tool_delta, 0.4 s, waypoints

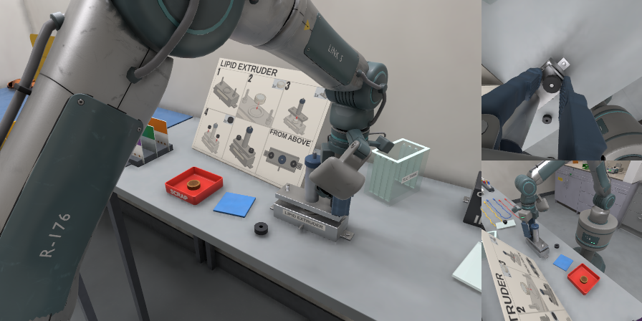R 181 400 531, 0 100 0, -12 0 -99, 35. Camera 473, -2 47 88, 100 4 0

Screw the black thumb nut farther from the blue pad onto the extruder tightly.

R504495500500500462482
